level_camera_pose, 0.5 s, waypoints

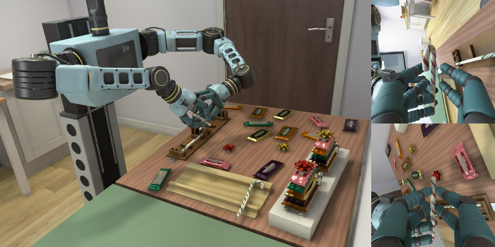R 20 400 913, 58 75 32, -67 66 -35, 3, tips 19 -9 131, 19 10 131, -19 10 131, -19 -11 131. L 3 401 974, -82 39 -42, 34 92 19, 21, tips 19 19 131, 19 -19 131, -19 -19 131, -19 18 131. Base. Camera 544, -3 41 91, 100 8 0
R505600478558575532433566465003t500500500i500500500m500500500r500500500 L501600493418539458534592519021t500500500i500500500m500500500r500500500 B500500500

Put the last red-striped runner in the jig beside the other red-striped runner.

R505600478558575532433566465000t500508496i500486494m500487494r500512495 L500600493418539458534592519009t500493500i500508500m500508500r500491500
